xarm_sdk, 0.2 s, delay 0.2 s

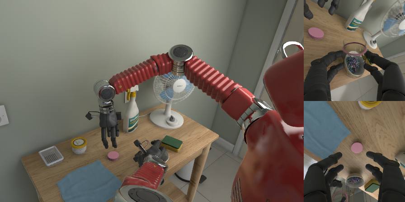R 555 -356 113, -13 0 -99, 7 -100 0, 59, tips 18 -37 147, 18 37 147, -18 37 147, -18 -37 147. L 391 -309 109, 6 -88 -47, -73 -36 58, 50, tips 19 33 146, 18 -33 146, -18 -34 146, -18 33 146. Camera 410 367 710, -1 -88 -47, -99 -4 10
right.set_servo_cartesian([555.4, -356.1, 112.9, -179.7, 7.5, 4.1])
right.set_gripper_position(396)
right.move_thumb(18.2, -37.4, 146.6)
right.move_index(18.4, 37.4, 146.7)
right.move_middle(-18.4, 37.4, 146.7)
right.move_ring(-18.4, -37.3, 146.7)
left.set_servo_cartesian([391.1, -309.2, 109.0, 128.6, -41.8, -24.1])
left.set_gripper_position(338)
left.move_thumb(18.6, 33.1, 145.9)
left.move_index(18.4, -33.1, 146.2)
left.move_middle(-18.4, -34.3, 146.2)
left.move_ring(-18.4, 33.3, 145.9)

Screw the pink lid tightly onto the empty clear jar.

right.set_servo_cartesian([549.6, -366.6, 87.4, -178.7, 3.9, 25.6])
right.set_gripper_position(393)
right.move_thumb(18.2, -37.2, 146.5)
right.move_index(18.4, 37.8, 146.8)
right.move_middle(-18.4, 37.8, 146.7)
right.move_ring(-18.4, -37.5, 146.7)
left.set_servo_cartesian([418.0, -286.9, 82.6, 146.0, -67.1, -39.7])
left.set_gripper_position(241)
left.move_thumb(18.6, 3.3, 135.9)
left.move_index(18.4, 8.9, 129.2)
left.move_middle(-18.4, 8.7, 129.2)
left.move_ring(-18.4, -8.5, 128.9)
